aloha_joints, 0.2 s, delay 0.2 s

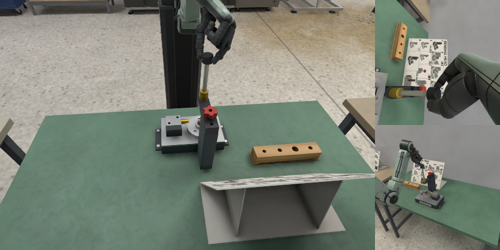R joints 8 17 128 16 -99 -60, 622 -31 372, 41 -35 -84, 65 76 0, 15, tips 21 32 148, 21 77 150, 8 54 76, -13 52 67. Torso joints 831. Base. Camera 1158 -185 677, -67 12 -73, 16 99 2
[0.142, 0.300, 2.231, 0.282, -1.728, -1.041, 0.13, 0.021, 0.032, 0.148, 0.021, 0.077, 0.150, 0.008, 0.054, 0.076, -0.013, 0.052, 0.067, 0.831, 0.000, 0.000, 0.000]

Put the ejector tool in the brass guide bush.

[0.142, 0.233, 2.194, 0.279, -1.627, -1.070, 0.00, 0.022, 0.045, 0.145, 0.022, 0.066, 0.147, 0.009, 0.053, 0.076, -0.013, 0.052, 0.067, 0.831, 0.000, 0.000, 0.000]
